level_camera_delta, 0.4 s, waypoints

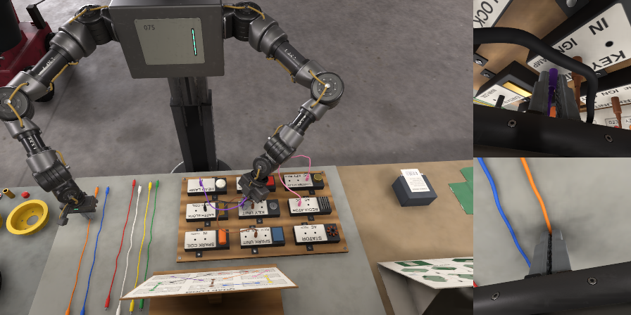R -571 1019 504, -1 100 1, -100 -1 -7, 3. L 29 965 523, -36 89 -29, 63 0 -78, 10. Base. Camera 1032, 0 79 62, 100 0 0

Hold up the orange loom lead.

R500455498500498500498 L500500500499500500514 B500500500
